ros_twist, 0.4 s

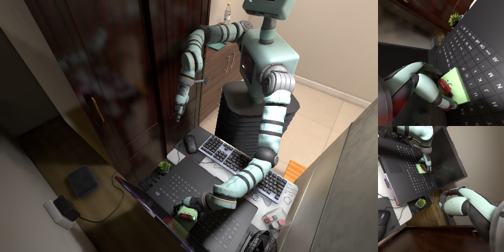R 471 271 295, 14 -8 -99, 42 91 -2, 0, tips 27 65 80, 24 92 102, 4 34 54. L 462 621 91, 15 25 -95, -90 43 -3, 73, tips 13 1 105, 18 -83 105, 3 -85 106. Camera 495 842 836, -8 -67 -74, -100 9 2

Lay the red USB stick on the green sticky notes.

right_twist: {linear: {x: 0.000, y: 0.000, z: 0.000}, angular: {x: 0.00, y: 0.00, z: 0.00}}
right_gripper: {position: 0.000}
right_thumb: {thumb_x: 0.000, thumb_y: 0.000, thumb_z: 0.000}
right_index: {index_x: 0.000, index_y: 0.000, index_z: 0.000}
right_middle: {middle_x: 0.000, middle_y: 0.000, middle_z: 0.000}
left_twist: {linear: {x: -0.051, y: -0.052, z: 0.099}, angular: {x: 0.00, y: 0.00, z: 0.00}}
left_gripper: {position: 0.071}
left_thumb: {thumb_x: 0.000, thumb_y: 0.000, thumb_z: 0.000}
left_index: {index_x: -0.001, index_y: 0.010, index_z: 0.003}
left_middle: {middle_x: 0.000, middle_y: 0.009, middle_z: 0.000}
